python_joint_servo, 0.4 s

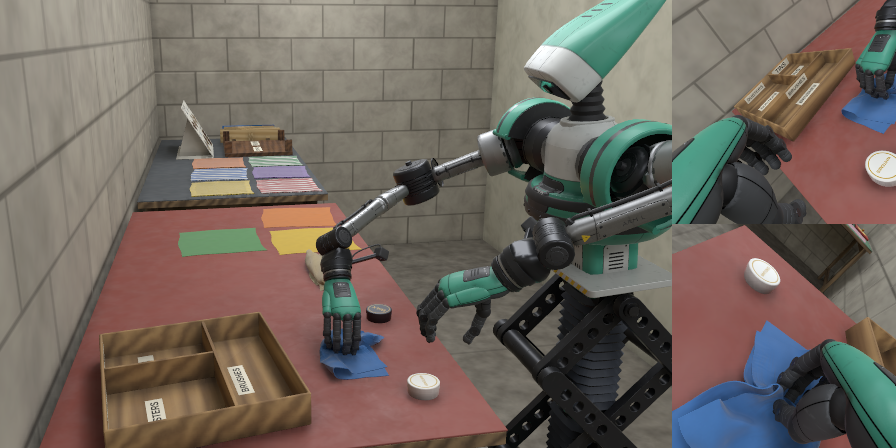R joints 70 25 -83 71 102 -53 -58, 513 6 16, 0 3 -100, 0 100 3, 1, tips 14 44 121, 22 61 126, 4 59 125, -13 55 122, -28 57 110. L joints 30 114 -44 129 112 -16 -7, 407 314 185, 11 -21 -97, -93 34 -17, 42, tips 15 -19 124, 21 -75 125, 4 -75 125, -12 -76 122, -28 -78 109. Torso joints 278. Base. Camera 741 1238 641, -15 -95 -28, -99 16 0
right.servo_j([1.218, 0.433, -1.456, 1.233, 1.778, -0.927, -1.004])
right.gripper.move(0.001)
right.move_thumb(0.014, 0.044, 0.121)
right.move_index(0.022, 0.061, 0.126)
right.move_middle(0.004, 0.059, 0.125)
right.move_ring(-0.013, 0.055, 0.122)
right.move_little(-0.028, 0.057, 0.110)
left.servo_j([0.519, 1.986, -0.766, 2.258, 1.960, -0.287, -0.115])
left.gripper.move(0.042)
left.move_thumb(0.015, -0.019, 0.124)
left.move_index(0.021, -0.075, 0.125)
left.move_middle(0.004, -0.075, 0.125)
left.move_ring(-0.012, -0.076, 0.122)
left.move_little(-0.028, -0.078, 0.109)
torso.move(0.278)
base.move(0.000, 0.000, 0.000)

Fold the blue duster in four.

right.servo_j([1.220, 0.443, -1.457, 1.253, 1.767, -0.924, -0.989])
right.gripper.move(0.000)
right.move_thumb(0.018, 0.060, 0.114)
right.move_index(0.020, 0.046, 0.120)
right.move_middle(0.005, 0.052, 0.122)
right.move_little(-0.028, 0.055, 0.110)
left.move_thumb(0.015, -0.018, 0.124)
left.move_index(0.021, -0.076, 0.125)
